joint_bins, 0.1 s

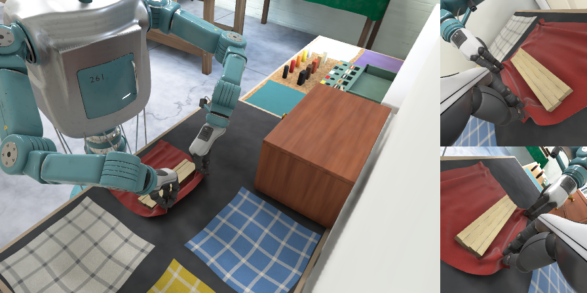R joints 67 21 -35 70 76 -91 -70, 593 -136 44, 12 1 -99, -13 99 0, 0, tips 15 40 124, 21 50 125, 6 50 125. L joints 87 24 -81 82 89 -55 -32, 574 18 44, 12 2 -99, -13 99 0, 0, tips 15 -38 125, 21 -50 125, 4 -47 125. Torso joints 215. Base. Camera 1003 -429 687, -48 57 -67, 73 68 6

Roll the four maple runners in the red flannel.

121 134 129 145 126 132 132 2 128 128 128 128 128 128 128 128 128 131 132 121 140 119 135 138 0 128 128 128 128 128 128 128 128 128 128 128 128 128
